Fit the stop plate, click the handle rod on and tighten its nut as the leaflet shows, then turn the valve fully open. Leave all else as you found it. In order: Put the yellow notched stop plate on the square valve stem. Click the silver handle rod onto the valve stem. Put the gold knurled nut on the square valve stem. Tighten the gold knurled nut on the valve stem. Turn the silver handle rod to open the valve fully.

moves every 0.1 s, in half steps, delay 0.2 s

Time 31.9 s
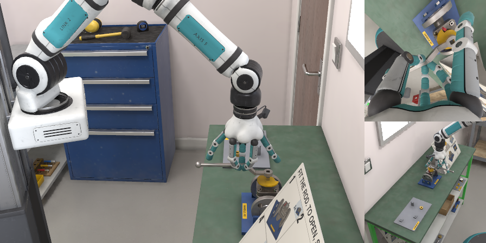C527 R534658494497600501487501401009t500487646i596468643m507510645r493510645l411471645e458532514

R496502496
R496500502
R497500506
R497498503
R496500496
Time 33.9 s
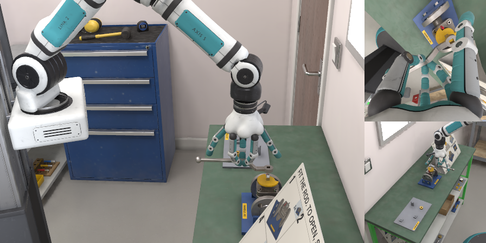C527 R534653493497600501487501401009t500487646i596468643m507510646r493509645l411471645e456531514

R497498500
hold
Rt499526480m498481489r505479486
hold
hold
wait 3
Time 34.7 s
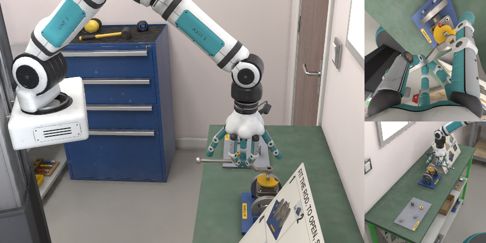C527 R534653492497600501487501401009t500487646i596468642m507510646r493509645l411471645e456531513

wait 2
R497504506
R496510513
R498514511501500501500
R497514506t499526480m499481490
R497512500
R497510500
R497508500
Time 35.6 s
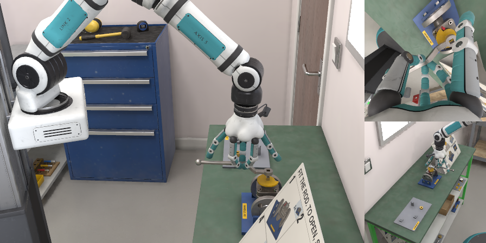C527 R534656494496600502487501401009t500487645i596468642m507510646r493510645l411471645e458532513

R497506500
R497502497
R496500496
R496500502
R497500506
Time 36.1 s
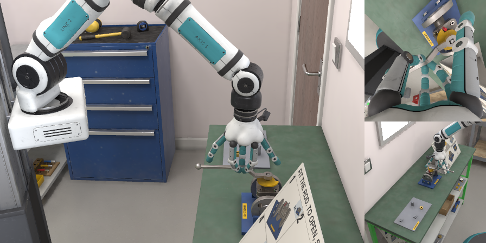C527 R534659494496600502487501401009t500487645i596468642m507510646r493510645l411471645e459533513

R497498503
R498498496
R498500496
R499502501
R500502503
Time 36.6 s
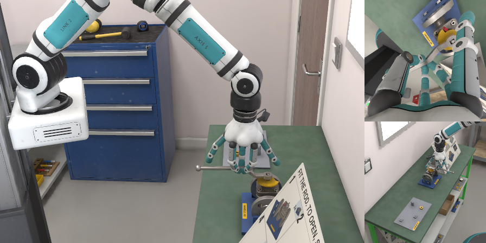C527 R534659494496600502487501401009t500487645i596468642m507510646r493510645l411471645e459533513

R500502500
hold
hold
hold
R497498500t500514491i502500499m498492496r504490494
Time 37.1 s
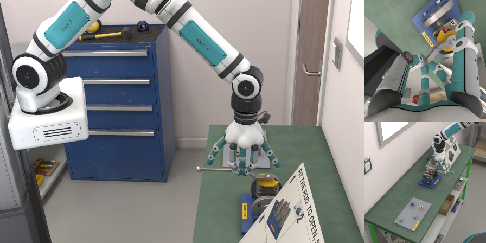C527 R534661494496600502487501401009t500487645i596468642m507510646r493510645l411471645e460534513

Rt500501500i501500500m500499500r500499500
Rt500499500m501500500r499500500
Rm501500500r499500500
Rt500500499i499500500m501500499r499500499
R500498500t500500499i500499500m501501499r499501499l498500499
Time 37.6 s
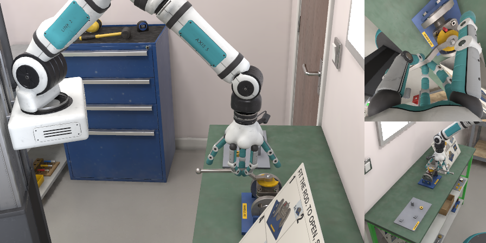C527 R534661494496600502487501401013t500484647i597468642m508511646r492511646l411471645e460534513

Rt500495500i502499499m504505500r497505500l496499498
Ri510497493r497505501l488496493
Ri511497492m503505501r497505501l484495490
Rt500498501i508498494l485495490
R500492500501498499500i505499496l488496491
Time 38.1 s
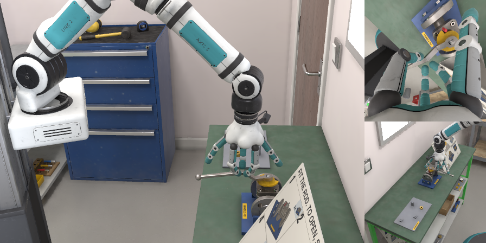C527 R534661494496600502487501401020t500481646i599467640m510514646r490514646l406469643e460534513

R503480500501494499500i505499496
R508476500500482500500t500503500i506498495m499497500r502498500l495498496
R515484498500464500500t500506500m498496500r503497500
R518492498503446500500r503496500
R521496497503434500500t500505500m497496500r502496500
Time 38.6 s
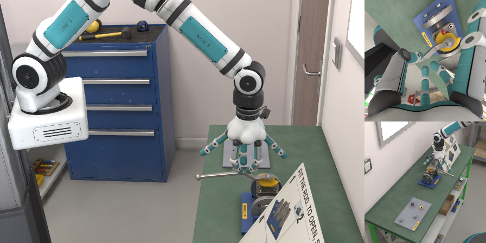C527 R536657494496600502498502400023t500481647i611464631m511516647r489516646l388463630e459534513

R521498497503428500500m497496500r502496500l499500499
R521498497503426500500t500505497i499500501m497497498r502497498l499500499
R521498497503424500500t500501500i500500499m499499500r501499500
R520498499503424500500t500502499i500501500m499499499r501499499
R521498497503426500500t500506498i497501503m497496498r503496498l500501500
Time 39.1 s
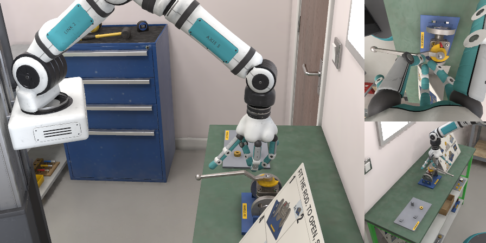C527 R542657493495600502559504419009t500489645i613463629m507510646r492511646l389464631e463537513

R520498499504430501500t500499501i501500499m500500501r500500501l498499498
R520500499504438501500t500500499i500499500m499499500r501500500
R517502499503448500500t500496502i501500499m500501501r500501501
R515508498501462499500i503499497l497499497
R514516499501476499500i502500498
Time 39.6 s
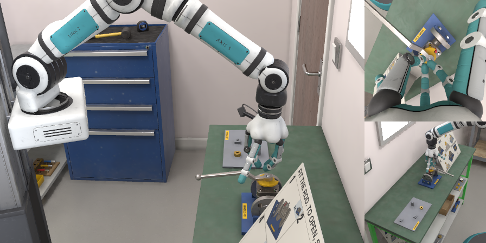C527 R548657493493600501596507472007t500490645i611464631m507509646r493510646l389464631e467542512

R510522498500488500500i502499498
R504522498
R500518500
R499514501i501500499
R496518502m500502501
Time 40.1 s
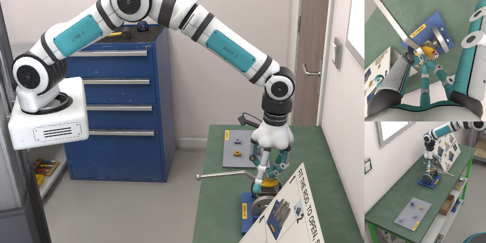C527 R552662492493600500599507488008t500488647i612463630m507509646r492509646l389464631e470548512

R494520500r501502501
R494520500m500503502r501503502
Rm500504502
R492518500m500505503r501505503
Rm500506503
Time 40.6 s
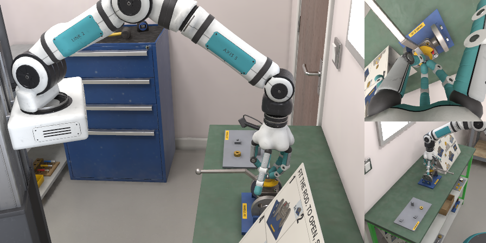C527 R552663492494600500599506488007t500487647i613463629m507507645r492507645l389464631e471549512

R492520500t500501499m500507503r501506503
Rr501507503
Rm500508503
Rr501508503
R493522502m500509504r501508504
Rm500509504r501509504
Rm500510504
Rr500510504
Rm500511504
R493524502m500511505
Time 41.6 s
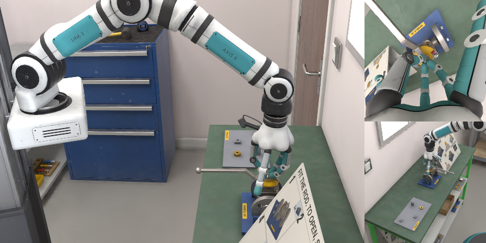C527 R552663492494600500599505488007t500487647i613463629m508508645r493508645l389464631e471549512

Rm500511505r500511505
Rm500512505
Rr501511505
Rm500513505r501512505
hold
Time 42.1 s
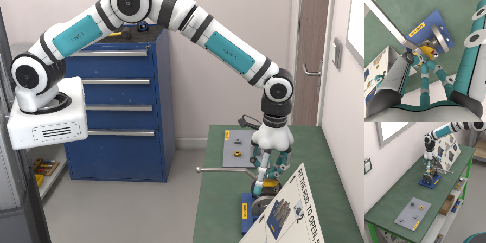C527 R552663492495600500599505488008t500487646i613463629m507508646r493508646l389464631e471548512

R494526500m500513505
Rm500513505r500513505
Rm500514505
R496528502
hold
Rm500515505r500514505
hold
R494530500
Rm500516505r500515505
Rm500516506
Rm500516506
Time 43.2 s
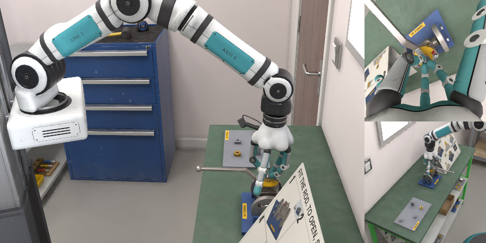C527 R552663492495600500599505488008t500488646i613463629m508509646r493509646l389464631e471549512

R496518502t500496500m502520505r497519505
R496494502t500492500m505524505r495523505
R497470500501500499500t500489501m509526504r492525504
R499450499501500493500t500489501m510511500r491511500
R494444500498502490500t500491500m506496497r494497497
R494456500498502493500t500495500m503491497r497491497
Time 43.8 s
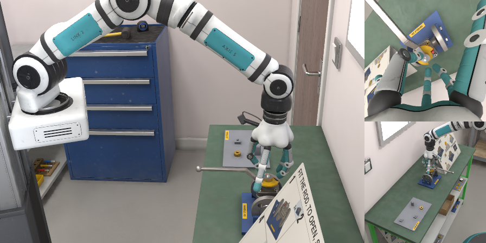C527 R552659492495600501599505488044t500479647i613463629m512532650r487531650l389464631e469546512

R497474500500500497500m500493498r500493498
R497490500
Rm499498499
R497498500
hold
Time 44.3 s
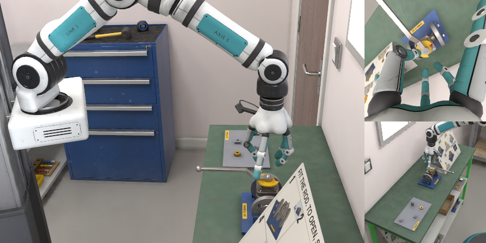C527 R552652492500600500599500488042t500472647i613463629m517524647r483524647l389464631e465540513

Rt500497501i499500501m502502501r498502501l499500499
Rt500482505i492502507m511514505r489514505l506502505
Rt500460505i483506513m524532505r476532505l515505511
Rt500450500i476508515m530541500r469542499l521507513
Rt500458495i480507511m527536495r474536494l517506509
Rt500475494m516522494r484522494
Rl504501500
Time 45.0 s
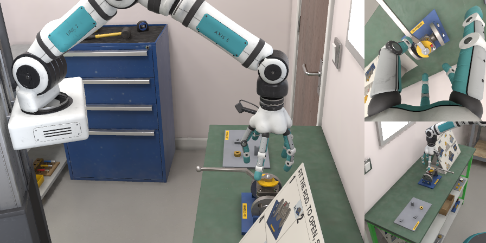C527 R552652492499600500599501488112t500435652i598468641m537551652r463551653l405469643e465540513

Rl500500499
hold
hold
R496492523500498494500t500506500i496501501m498498500r502498500l502501500
R491486546498496490500t500510500i493502501m496495500r504495500l506502500
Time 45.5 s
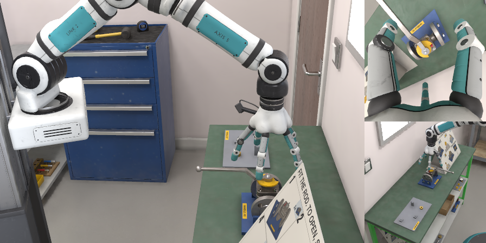C527 R552652492499600500599501488159t500410646i586472646m552572647r447573647l415472647e465540513

R489484554496494480500t500512500i490503500m495492500r505492500l509503500
R487488553494492471500t500510500i490503500m494492500r506492500l510503500
R486490552494488468500t500507500i490503500m494492500r506492500l510503500
R489494552494484468500t500505500i490503500m494492500r506492500l510503500
R490498547493482469500t500504500i490503500m493491500r506492500l510503500
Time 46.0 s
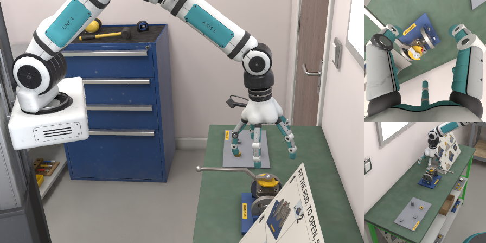C527 R551649502511599498599489491145t500421647i577475647m548565647r452566647l422475647e457531519

R490500544494480471500t500505500i490503500m493491500r506492500l510503500
R490502544493480472500t500506500i490503500m493491500r506492500l510503500
R490504544493480472500t500507500i489504500m494491500r506492500l510504500
R490506544493480469500t500508500i489504500m494491500r506491500l511504500
R490506544493480469500t500508500i489504500m493490500r506491500l511504500
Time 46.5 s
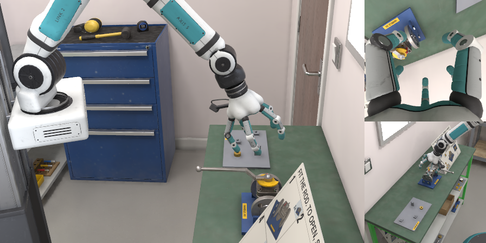C527 R549649516542591496590458511116t500431647i561480647m537551647r462553647l439480647e448522525

R490506544491480471500t500508500i489503500m493490500r506491500l511503500
R490508547491480471500t500508500i489503500m493490500r507491500l511503500
R488510549493482469500t500509500i489503500m493491500r507491500l511503500
R489512552491480474500t500510500i489504500m493491500r507490500l511504500
R488512559489476485500t500510500i489504500m493491500r507490500l511504500
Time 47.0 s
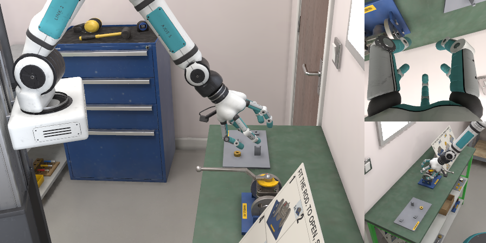C527 R547650529566575500571437531086t500444647i545485647m527537647r471540647l455485647e446521529

R491512564487474499500t500511500i489504500m493491500r507490500l511504500
R492510560487476515500t500511499i494502499m497495499r504495499l506502499
R494506551489478525500t500511499i495502499m497496499r504495499l506502499
R494504546489480528500t500511500m499498500r503496500
R495504541487482529500t500502500i495502499m497496499r503496499l505502499
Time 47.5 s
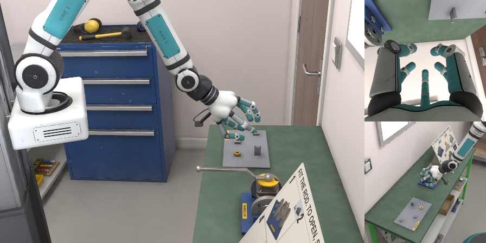C527 R545654546571570507558437551053t500460647i530490647m518525647r481527647l470490647e448523535

R495506544487482529500t500509496i483505493m490486493r511485492l517505493
R495508544490480529500t500501500i500500501m500500501r500499500l500500501
R495510544489480528500t500501500i500500501m500500501r500499500l500500501
R495514544489480528500t500507498i493502497m496494497r504494497l507502497
R495518541489480528500t500499501i505498501m503504501r497504502l495499501
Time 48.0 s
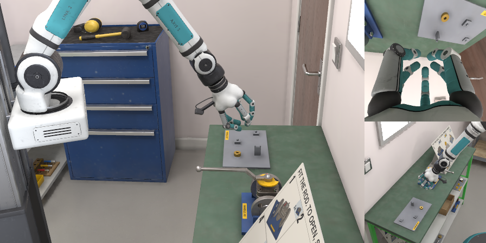C527 R543656557550586509561457567031t500471644i519494643m512516643r488517643l481494643e449524539

R496522537490480529500i504499501m503504501r498504502l496499501
R498528533489482530500t500497502i509497503m505507503r495507503l491497503
R497534530489486530500
R497538524492488527500
R498540514494490524500
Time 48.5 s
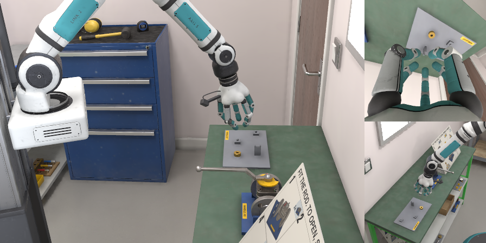C527 R541663569521598505554484582038t500470646i524492646m515521646r485521646l476492646e457532546

R497542506495494517500
R499544501498498511500
R499538499
R499528499
R499512499
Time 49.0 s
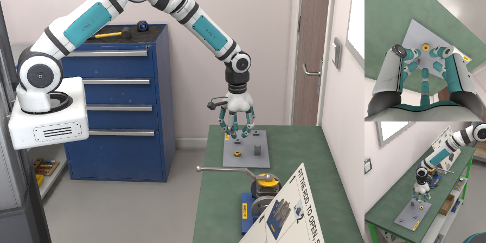C527 R541675574500600500550500587040t500471646i527491646m516522646r484522646l473491646e467544551

hold
hold
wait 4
R498498496
R500498494
hold
